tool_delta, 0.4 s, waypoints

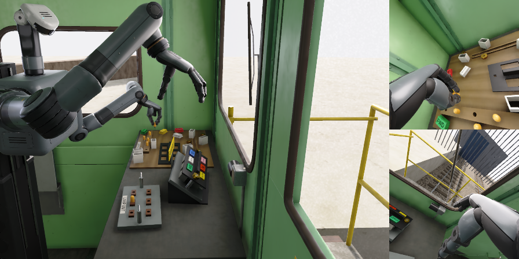R -37 210 947, 0 100 0, 100 0 -6, 96, tips 17 -13 122, 29 106 123, 6 107 125, -18 107 121. L -212 533 1735, 1 100 1, -82 1 -57, 4, tips 17 -36 123, 24 -55 124, 6 -57 125, -13 -41 57. Base. Camera 639, 0 31 95, 100 -1 0

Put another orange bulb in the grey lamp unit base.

R500500500 L620534466499501528496t501490497i500504498m500507497r500499499 B500500500
